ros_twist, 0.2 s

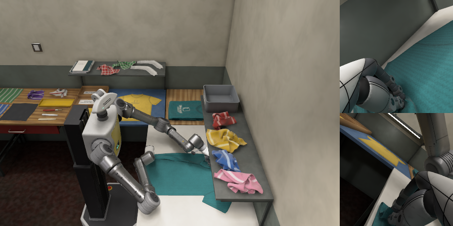R 318 91 30, -1 34 -94, -1 94 34, 0, tips 17 41 135, 21 57 136, 7 55 136, -11 52 132. L 781 2 34, 13 -5 -99, -94 33 -14, 0, tips 18 -46 134, 26 -57 136, 6 -55 134, -11 -53 132. Base. Camera 502 -1286 1485, -1 80 -61, 100 2 0

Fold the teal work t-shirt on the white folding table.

right_twist: {linear: {x: 0.001, y: -0.005, z: -0.001}, angular: {x: -0.11, y: -0.03, z: 0.00}}
right_gripper: {position: 0.021}
right_thumb: {thumb_x: -0.025, thumb_y: -0.179, thumb_z: 0.052}
right_index: {index_x: 0.012, index_y: 0.138, index_z: 0.028}
right_middle: {middle_x: 0.007, middle_y: 0.126, middle_z: 0.019}
right_ring: {ring_x: 0.000, ring_y: 0.089, ring_z: 0.005}
left_twist: {linear: {x: -0.001, y: -0.002, z: 0.004}, angular: {x: 0.00, y: 0.02, z: 0.00}}
left_gripper: {position: 0.020}
left_thumb: {thumb_x: -0.030, thumb_y: 0.194, thumb_z: 0.054}
left_index: {index_x: 0.015, index_y: -0.140, index_z: 0.031}
left_middle: {middle_x: 0.001, middle_y: -0.096, middle_z: 0.017}
left_ring: {ring_x: 0.000, ring_y: -0.089, ring_z: 0.003}
cmd_vel: {linear: {x: 0.000, y: 0.000}, angular: {z: 0.00}}
